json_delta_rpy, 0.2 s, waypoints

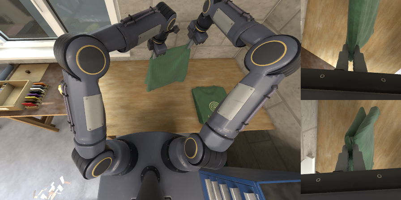R 628 -257 1172, 29 11 -95, -89 -33 -31, 7. L 548 -46 1173, 29 11 -95, -89 -34 -31, 8. Base. Head -2 61. Camera 39 -4 1584, 48 -2 -88, -4 -100 0

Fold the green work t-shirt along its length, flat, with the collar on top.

{"right": {"position": {"x": -9.0, "y": -6.4, "z": -0.1}, "rotation": {"roll": 0.0, "pitch": -0.4, "yaw": -2.5}, "grip": 0.05}, "left": {"position": {"x": 1.2, "y": -2.9, "z": 0.1}, "rotation": {"roll": 0.0, "pitch": -0.4, "yaw": -2.5}, "grip": 0.05}, "base": {"forward": 0.0, "left": 0.1, "turn_left": 0.0}, "head": {"pan": -0.1, "tilt": 0.0}}
